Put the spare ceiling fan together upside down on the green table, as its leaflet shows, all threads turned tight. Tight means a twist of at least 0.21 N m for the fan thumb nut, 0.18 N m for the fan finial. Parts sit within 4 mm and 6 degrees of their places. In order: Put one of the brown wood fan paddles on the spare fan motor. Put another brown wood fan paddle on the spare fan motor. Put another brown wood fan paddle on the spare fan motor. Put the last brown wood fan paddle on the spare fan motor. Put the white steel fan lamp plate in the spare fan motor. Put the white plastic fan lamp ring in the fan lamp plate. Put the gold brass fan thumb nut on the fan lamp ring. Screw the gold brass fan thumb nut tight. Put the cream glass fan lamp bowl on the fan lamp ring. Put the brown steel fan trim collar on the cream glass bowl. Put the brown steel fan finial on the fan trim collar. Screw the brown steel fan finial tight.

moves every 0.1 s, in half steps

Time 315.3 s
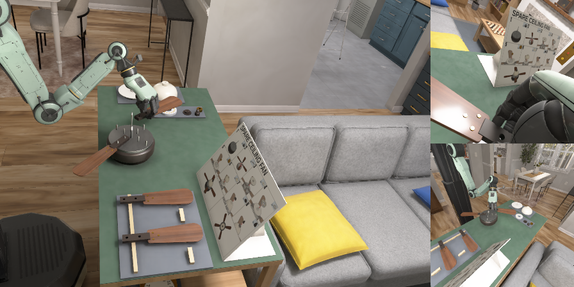C537 R464710564505600504582498443020t519536648i530575650m508575649r486551568e375704538

R485568534502488500500
R494562511502492500500
R500542500502496500500
R500518498
hold
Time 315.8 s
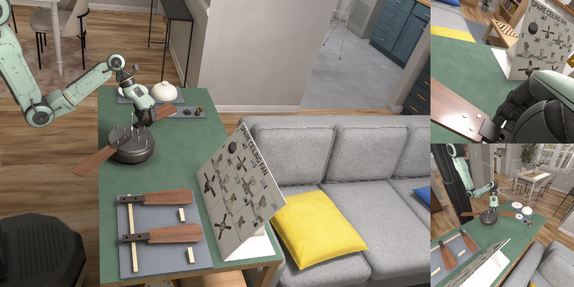C537 R463722566505600505585499448020t519536648i530575650m508575649r486551568e368706535

hold
hold
R502504500503498496500
R502506500501498494500
R500508500
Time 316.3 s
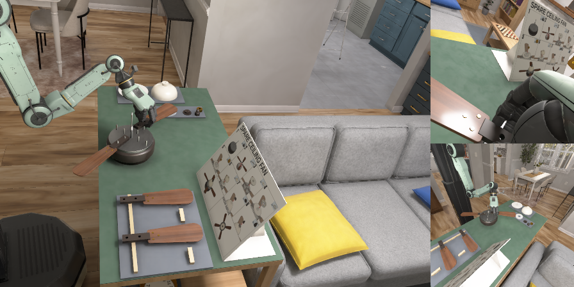C537 R463723566507600505586497448020t519536648i530575650m508575649r486551568e367707534

R500508500
R500510500
R500510500
R500506500
hold
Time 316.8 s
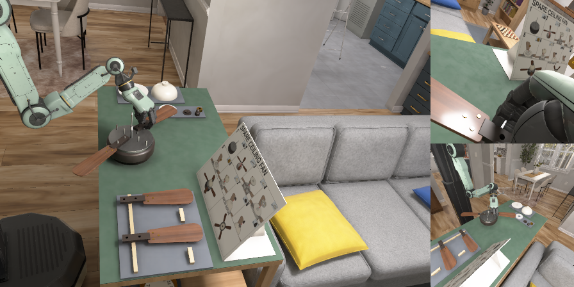C537 R463725566507600505586497448020t519536648i530575650m507575649r486551568e366707533

hold
R498504498505500497500
R496510497507500495500
R498514500
R500514500502500498500
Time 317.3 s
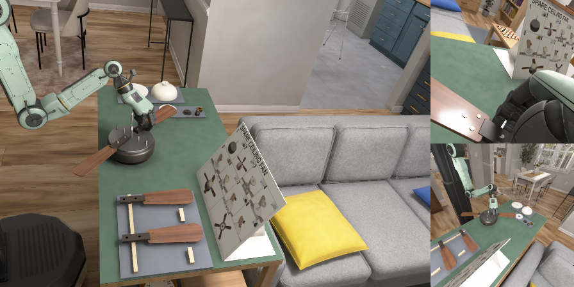C537 R463727566509599508586497448020t519536648i530575650m507575649r486551568e363707532

R500514500
R500510500
hold
hold
hold
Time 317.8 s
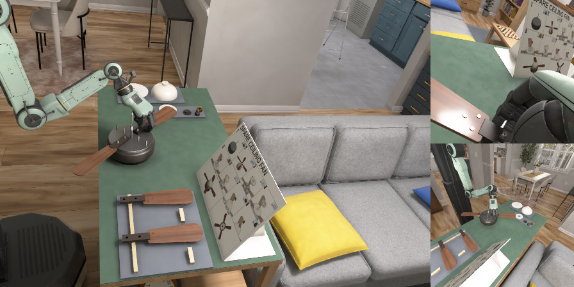C537 R463729566509599508585497448020t519536648i530575650m507575649r486551568e362707531

hold
Rt502516495i499491497m500493497
Rt500499500i500499500m500499500
Ri500501500m500501500
hold
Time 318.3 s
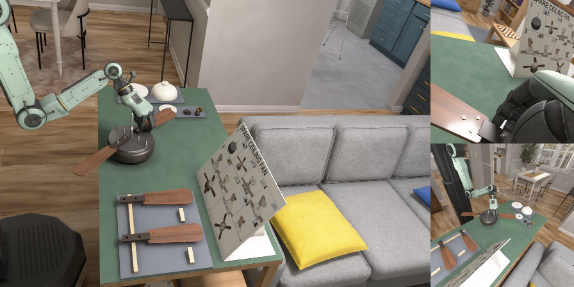C537 R463729566509599509585497448023t519534648i530576650m508576649r486551568e362707531

R500500500t500500499i500501500m500501500
R500492500t500499500i500501500m500501500
R498468500500500498500t500496500i500505500m500505500r500500501
R502442498499500496500t500492500i500509499m500509500r500498506
R515426485498502489500m500509500r500499506
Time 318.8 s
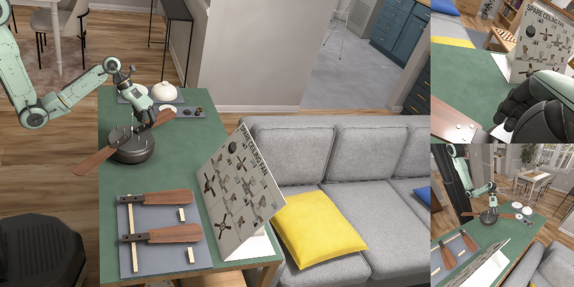C537 R463722566511599508585495448033t519530648i530582650m508582649r486551570e364707532

R535428470499504485500t501496501m500505501r500499507
R556450455499506485500i501502500r500499506
R574474440497506485500r500499505
R579492433497508485500
R579498433497510483500
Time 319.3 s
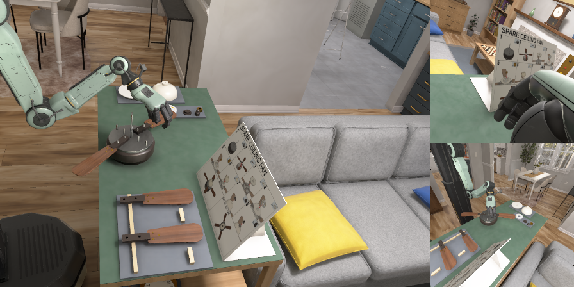C537 R482711551526596506580482443042t520526649i531587650m508587650r486549579e371706533

R574500428497510485500r500500501
R566500420497510487500
R553500411498512491500
R538502404496514497500
R513502399498514500500
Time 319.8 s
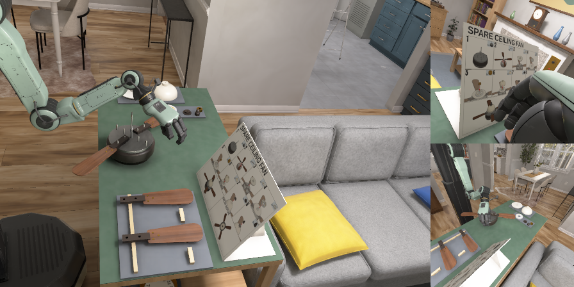C537 R497710527532595500573476436042t520526649i531587650m508587650r486549580e378704529

R491500396498516498500
R472502398498516498500
R464506400498516500500
R463512402498518500500
R467516401498518500500
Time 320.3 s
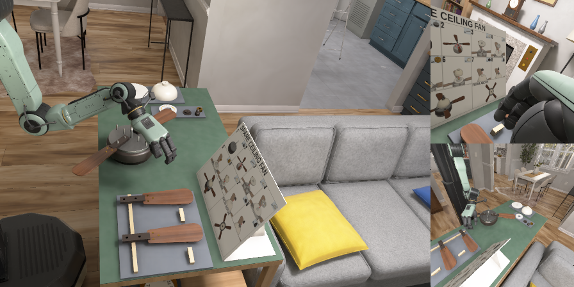C537 R489712499533594495562475425042t520526649i531587650m508587650r486549580e373706523

R471522402498518500500
R476528401500520502500
R482534402501520506500
R487538403502520509500
R490542402503522513500
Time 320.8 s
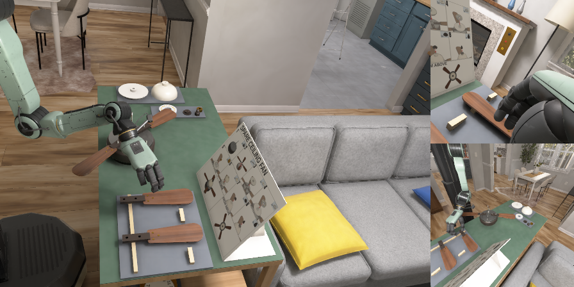C537 R483721471526596492548479415042t520526649i531587650m508587650r486549580e371706518

R492544402505522515500
R496544403508524518500
R496544403510524520500
R497544407510524522500
R496546413510522520500
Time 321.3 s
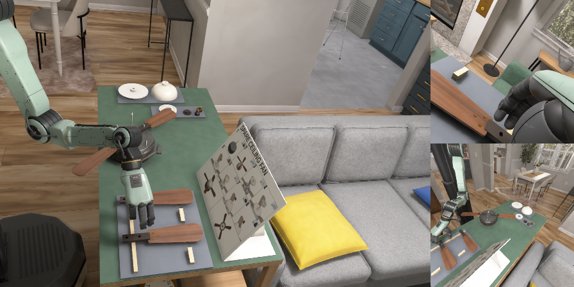C537 R481734445507600497531495405042t520526649i531587650m508587650r486549580e385701508

R497542434507518516500
R499534457504512511500
R500518482
R499504496
hold
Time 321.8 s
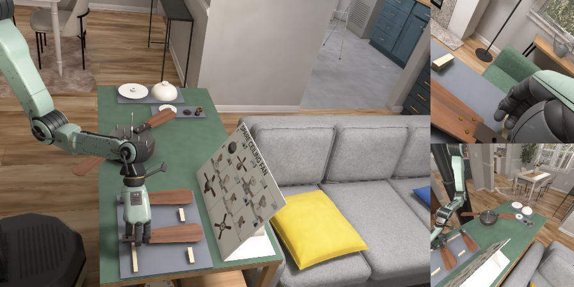C537 R480740437500600500524500403042t520526649i531587650m508587650r486549580e392697502

hold
R502516502
R504530503
R502526502
R502514500
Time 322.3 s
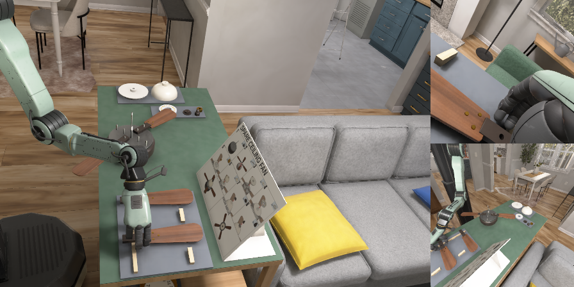C537 R481745437500600500524500403042t520526649i531587650m508587650r486549580e392697502

R500506500
hold
hold
Rt500503500i500499501m501497500
Rt500506500i500496501m501494500
Rt500506499i500495500
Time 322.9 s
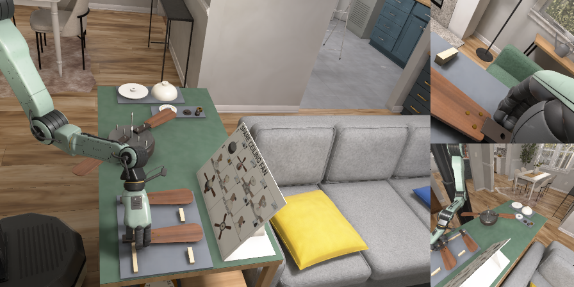C537 R481745437500600500524500403037t520528649i531585650m508584650r486549580e391697502

Rt500506500i500493500m500494500
Rt500505500i500493500m500494500
Ri500494500m500494500
Rt500504500i500493500m500494500
Rt500505499i499496499m499496499
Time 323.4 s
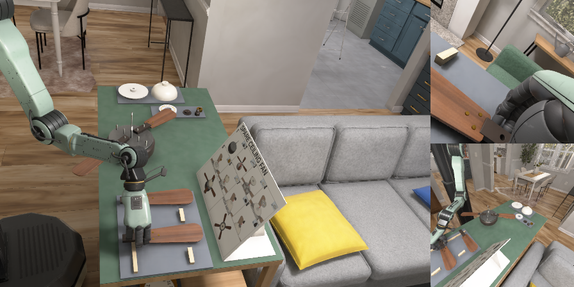C537 R481745437500600500524500403023t520534649i531576651m509576651r486549580e392697502

Rt501519494i498491497m499492496r500500497
Rt503531489i498486495m499487493
Rt504534486i498484494m499484492r500500496
Rt504534487i498482494m499483493r500500497
Rr500500497
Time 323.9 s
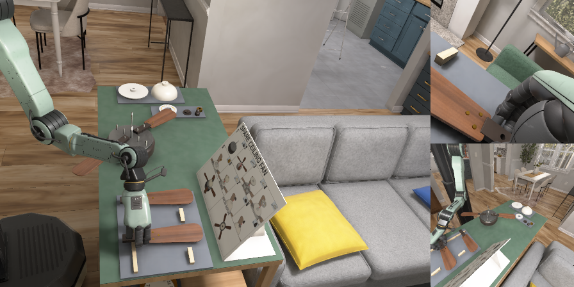C537 R481745437500600500524500403020t520537648i531575650m508575650r486549576e391697502

R500496500r500500497
R500492500501498496500r500501497
R500484500501498494500r500501497
R498480500504500493500
R498478502504500491500r500501497
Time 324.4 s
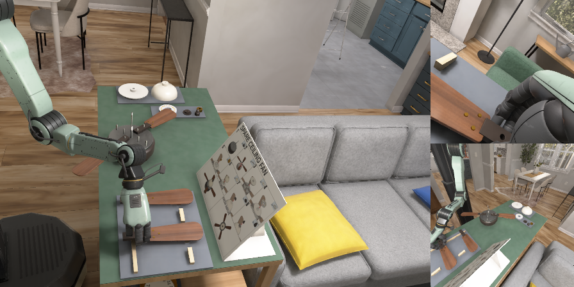C537 R481742437504600501525500403020t520536649i532575650m508575650r486550571e390698502

R496480501502500490500
R498486500
Rr500501498
hold
hold
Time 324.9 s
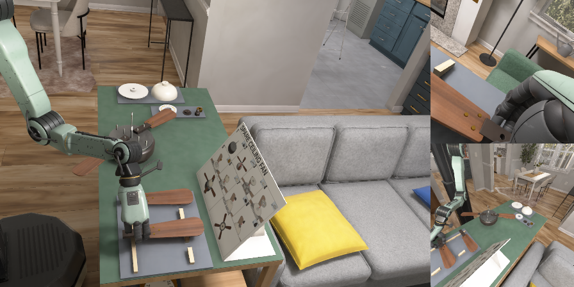C537 R481740437508600502525500403020t520536649i532575650m508575650r486551568e389699503

R498480520500490498500
R493458543500480498500
R489442561498472500500
R489432571498466502500
R490430576500462502500
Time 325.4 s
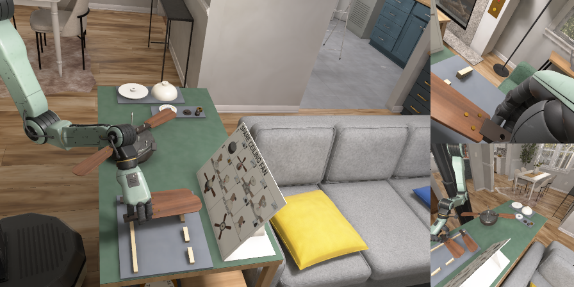C537 R479728449508600502544498410020t520536649i532575650m508575650r486552567e384701507

R492428576500462500500
R492430576500462500500
R490428576500464502500
R490428578500464502500
R492430578500462500500
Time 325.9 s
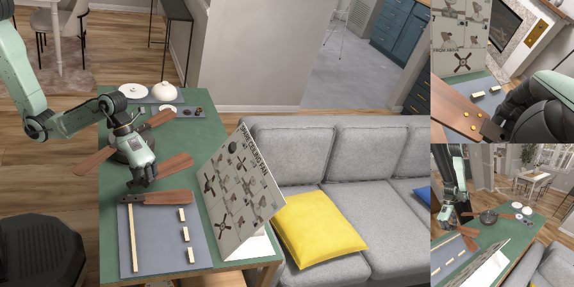C537 R476708470507600502572497430020t520536649i532575650m508575650r486552567e382703511

R493434580502462500500
R495436583502462502500
R498442587502462502500
R501450592502464500500
R507458595500464500500
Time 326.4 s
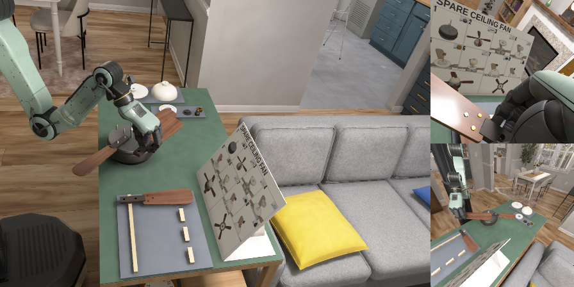C537 R475693491505600503590497456020t520536649i532575650m508575650r486552567e387701513

R510466598500462502500
R513478603502462502500
R513486603502462500500
R505494601500462500500
R493498601500464500500
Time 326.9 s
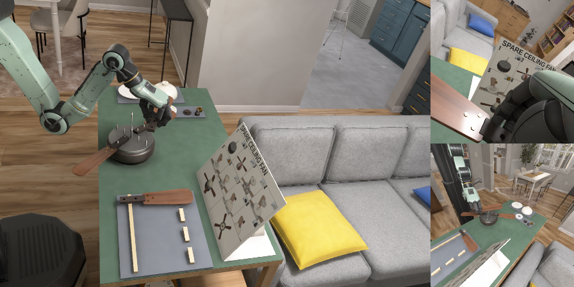C537 R477687521503600503600497494020t520536649i532575650m508575650r486552567e393699520

R478498597502464498500
R462496592502462498500
R446494583501462496500
R435492574501464494500
R429494565503464495500
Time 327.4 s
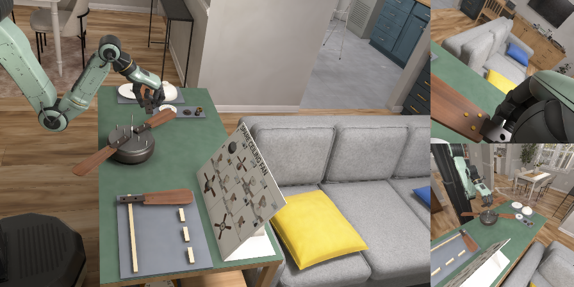C537 R468686543505600503597494525020t520536649i532575650m508575650r486552567e387701526

R425498558503464495500
R420508551503464496500
R419522544502466500500
R423540535499466504500
R429560528496466507500
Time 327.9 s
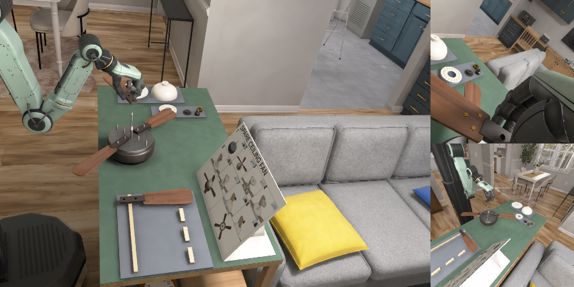C537 R445690558508600505581491558020t520536649i532575650m508575650r486552567e371706526

R443580517496466507500
R461592508496466507500
R477598501498466508500
R490594498499468506500
R496578497500476502500t505534487i496482493m499484493
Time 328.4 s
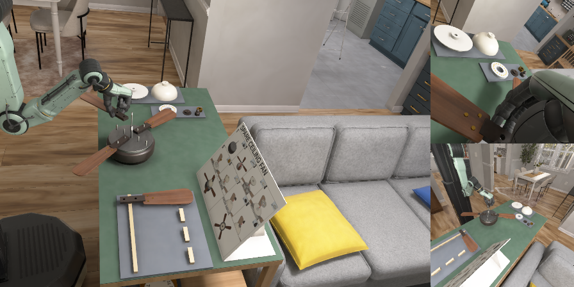C537 R435714560501600502559498581020t520536649i532575650m508575650r486552567e352709523

R498556500500484500500
R498528500500492500500
R500506500
hold
hold
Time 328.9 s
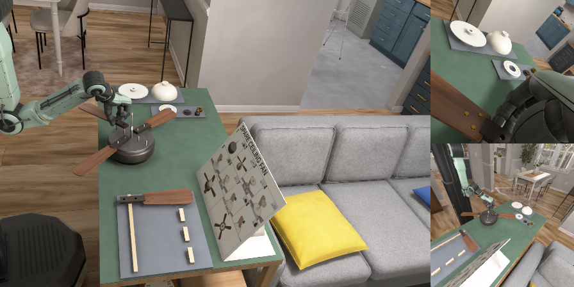C537 R435722560501600502552498585020t520536649i530575650m508574650r486552567e349709523

R500502498502496502500
R500504498503492505500
R500502498503494505500
Rt503534487m499485494
hold
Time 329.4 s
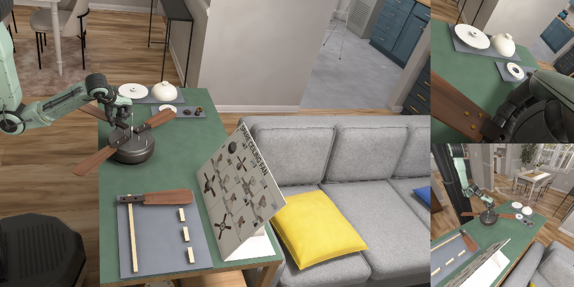C537 R435723560498600504549498587020t520536649i530575650m508574650r486552567e351709523

hold
R500500502500498500500
R502502502
R502506502
R500508502
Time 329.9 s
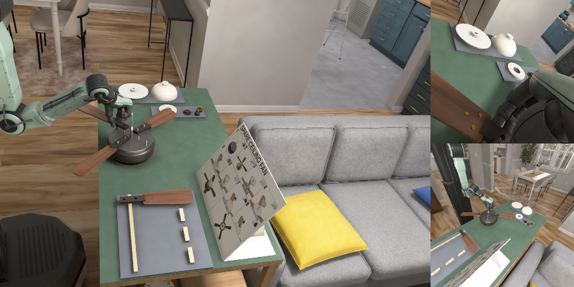C537 R435724560498600503548498588020t520536649i530575650m508574650r486552567e351709523

R498510500
R500510500
R500506500
hold
hold
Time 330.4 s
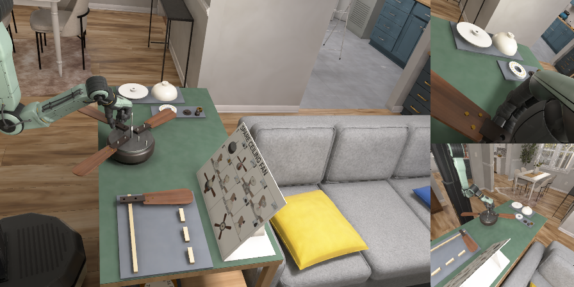C537 R435726560498600503548498588020t520536649i530575650m508574650r486552567e350709523

R502504500503500505500t502534486
R502508498504500509500
R502512498
R502514500
R500510500
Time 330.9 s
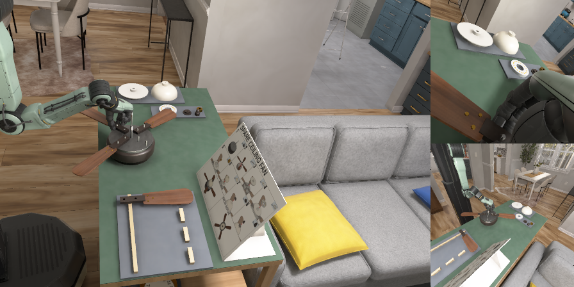C537 R435728560494600505548498587020t520536648i530575650m508574650r486552567e351709523

R500506500
hold
hold
hold
R500500500t501526491i499486495m499489495
R500500500500502500500t500509498i500495499m500496499
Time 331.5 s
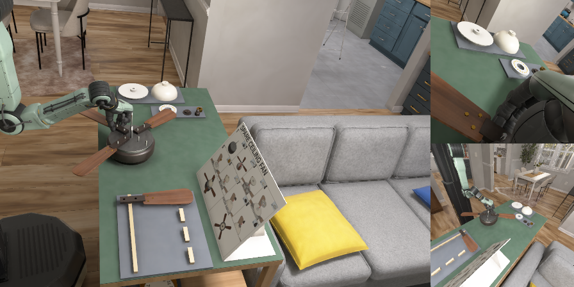C537 R435729560494600505548498587020t520536648i530575650m508574650r486552567e350709523

Rt500499500i500501500m501500500
R500498500500498500500m500501500
R500498500i499501500
R500494500t500500499i499501500m499501500
R500488500t500498500i500503500m500503500
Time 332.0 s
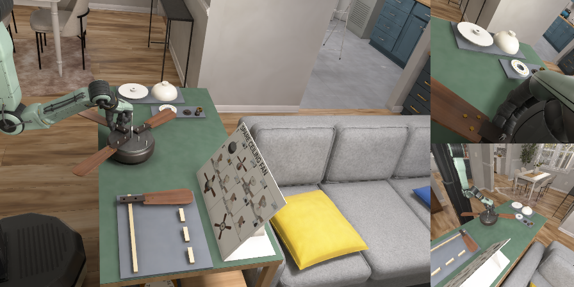C537 R435729560495600505548498588025t520533649i530577651m508577650r486552567e350709523

R500484500t500494500i500507500m500507500r500499504
Rt500493500i501507500m500508500r500499506
Rt500496500r500499506
Rm500502500r500499506
Rr500499506
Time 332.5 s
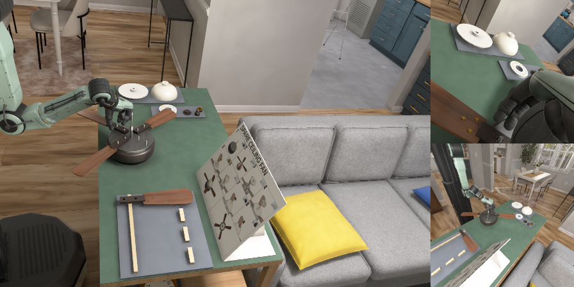C537 R435727560495600505548498588039t520527649i531585650m508585650r486550575e351709523

R500498500r500498505
R500490500e500490500
R500476500e500476500
R500462500e502464500
R498450500e504460501
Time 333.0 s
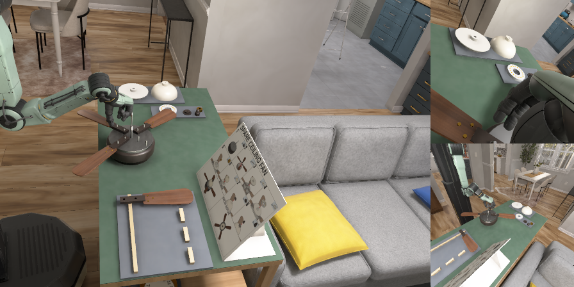C537 R435720560495600505548498588039t520527649i531585650m508585650r486548579e352704523

R498452500e504460501
R500460500e502460500
R502460500e500460500
R500458500e500458500
R500466500e496458499
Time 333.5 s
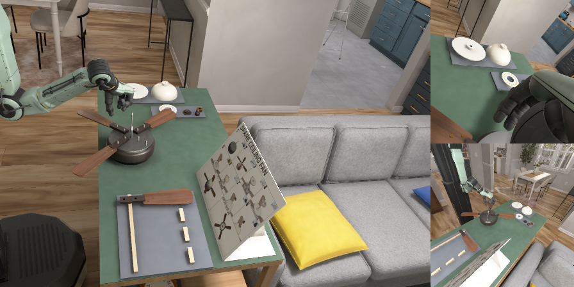C537 R435708560495600505548498588039t520527649i531585650m508585650r486548579e352693523

R500480500e494466499
hold
hold
hold
hold
hold
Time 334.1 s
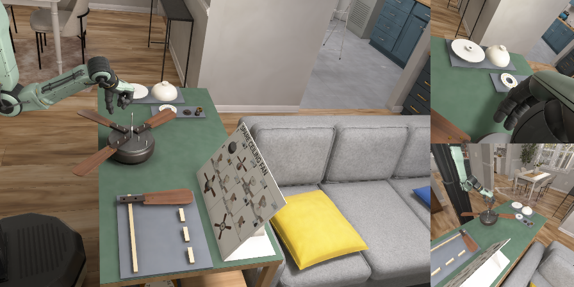C537 R435706560494600505548498588039t520527649i531585650m508585650r486548579e352689523

R491500474502496490500t500498500i500502499m500502499
R484500448503490478500
R480500430502486470500m500502500
R479500422500484469500
R487500418498484469500
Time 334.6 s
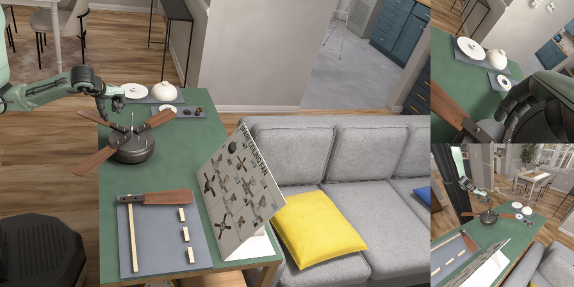C537 R432706546514599508538487592043t520525649i531587650m508587650r486548579e340688524

R496502413494484470500
R509504410490484478500
R523502409487482483500
R545502413486480491500
R560506419484482499500
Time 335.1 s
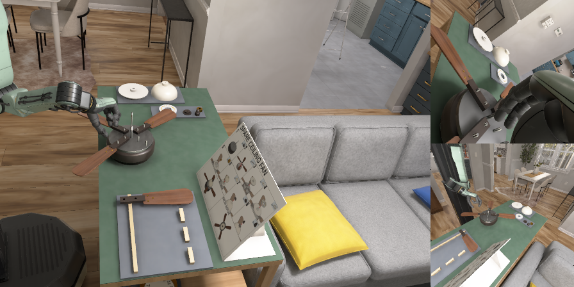C537 R437707522533594505519488597043t520525649i531587650m508587650r486548579e347689524

R567516424484482501500
R566526430484482501500
R559536431484482501500
R553546431483482503500
R548552434486482507500
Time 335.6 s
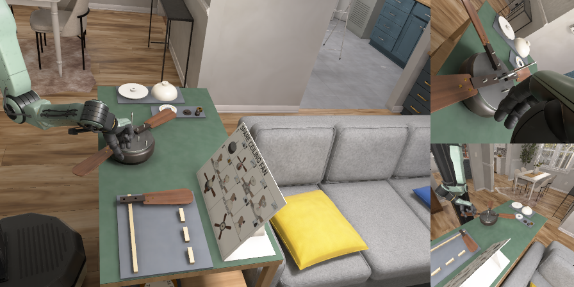C537 R454715502532595498501502600043t520525649i531587650m508587650r486548579e369686511

R546554436489484514500
R540548443494486517500
R534542454496486520500
R529538459496488520500
R526532465499490516500
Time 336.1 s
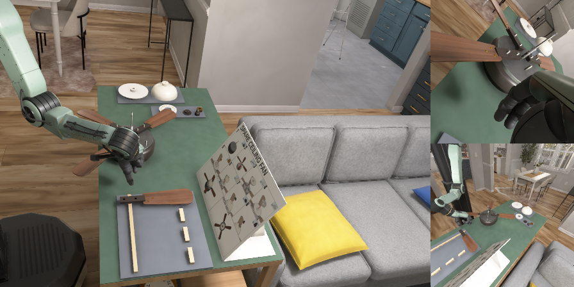C537 R464729487516599497486505599043t520525649i531587650m508587650r486548579e389678500

R521528470501492515500
R520526473501492515500
R520528473501492515500
R517528477500492510500
R514530480500494508500
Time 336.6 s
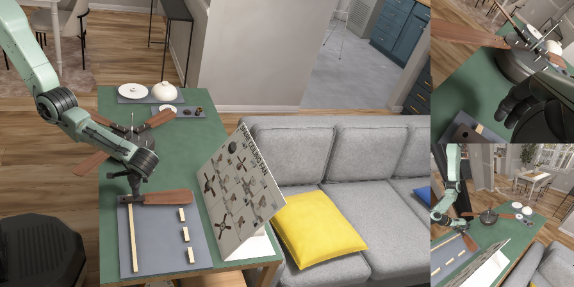C537 R469737479503600500477501597043t520525649i531587650m508587650r486548579e405666491

R509522488501496506500
hold
hold
hold
hold
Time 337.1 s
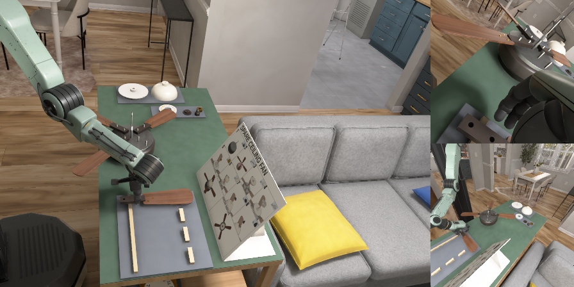C537 R470740478500600500476500597043t520525649i531587650m508587650r486548579e410661489

R500502500
R500516498
R500528498
R500524498
R502514498498500500500
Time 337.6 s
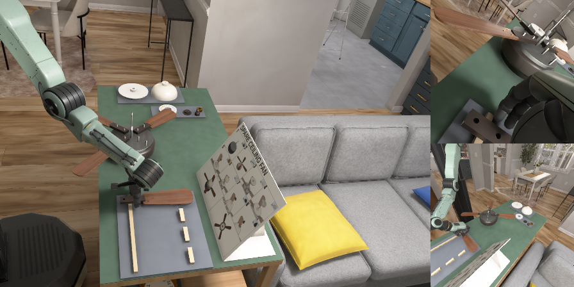C537 R470744478500600500476500597043t520525649i531587649m508587650r486548579e411659488

hold
Ri500499501
R500508500
Ri500499501
R500508500t500502500i500498500m500498500
Rt500505500i500495500m500495500
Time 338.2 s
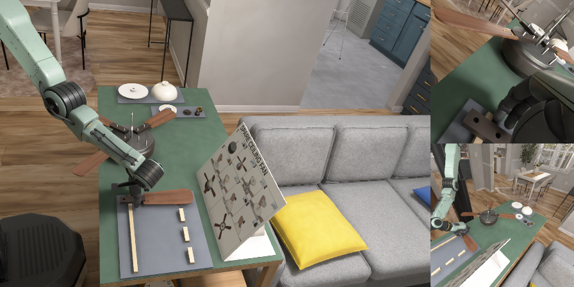C537 R470744478500600500476500597041t520526649i531587650m508586650r486548579e412659488

R500508500498500500500i500494500m500495500
Rt500504500m500495500
Rt500504500i499493500m500495500
Ri499493499m500495500
Rt500504500i499492499m500495500
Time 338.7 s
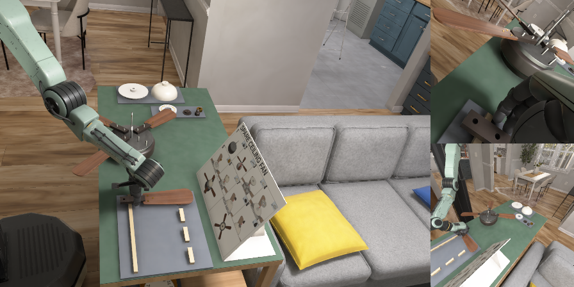C537 R470744478499600500476499597030t520532649i531584651m508578650r486548579e412659488

Rt500504500i500491499m500495500
Rm500498500
Rt499499500i500493500m500500499
Ri499493500
Ri499493500
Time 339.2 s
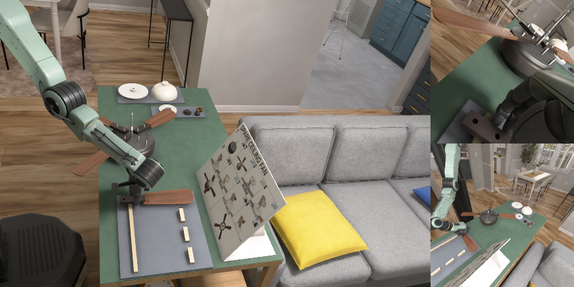C537 R470744478499600500476500597026t519533649i531578651m508577650r486548579e412659488

Ri499491499
Ri500490499
hold
Rt501514497i498490497m500495499r500501499
Rt503527492i497485494m499490496r500500497
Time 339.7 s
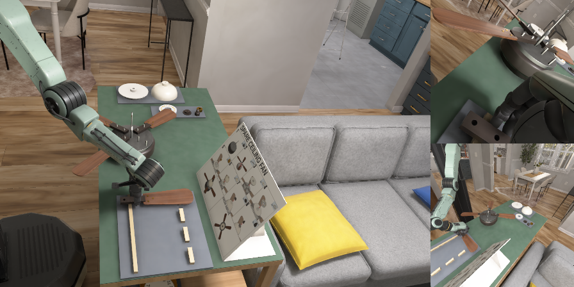C537 R470744478499600500476500597022t519534649i531574652m508575649r486549579e412659488

Rt504536487i496480492m499486494r500500496
hold
Ri496478492m499486494r500500497
Rr500500497
R500506498499498496500r500501497
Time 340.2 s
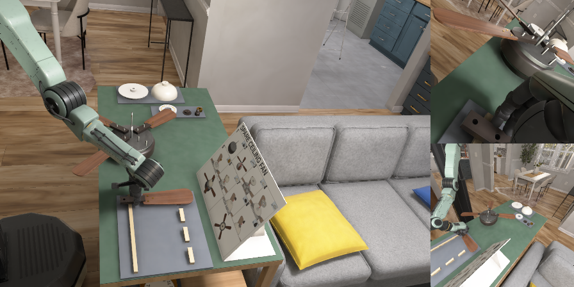C537 R470744478499600500476500597020t519535648i531574651m508575649r486548573e412659488

R500502498499500494500r500501497
R500494498500500492500
R498486498502500488500r500501497
R496482499503500486500
R496480501502500488500
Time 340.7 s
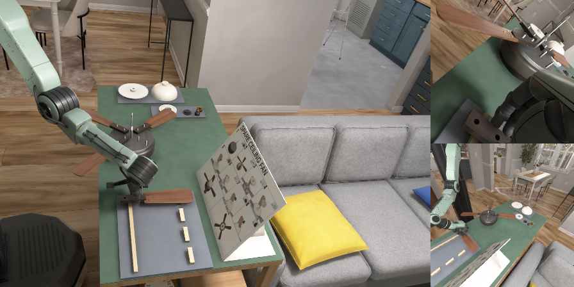C537 R470741477509600502476500597019t518535648i531574651m508573648r486550569e406665490

R498486502r500501498
R500496500500500498500
hold
hold
R499482522502510500500
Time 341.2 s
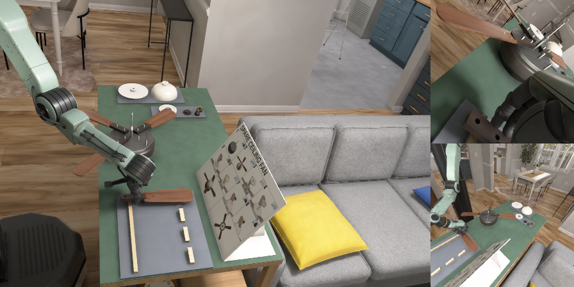C537 R470739478511599502477500597018t518536648i531574651m508572648r486551567e404666490

R498462547502520500500
R497454565502526500500
R497450571502530500500
R500448580504532499500t507533488r500501500
R500450586506534499500
